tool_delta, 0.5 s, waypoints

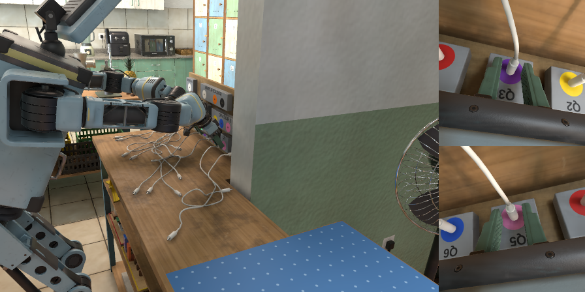R 15 502 1387, 51 82 26, -45 0 89, 28. L -76 502 1565, 50 83 25, -46 0 89, 28. Base. Camera 568, 1 35 94, 100 -3 0

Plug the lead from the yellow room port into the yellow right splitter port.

R506493437 L518492446518500527500
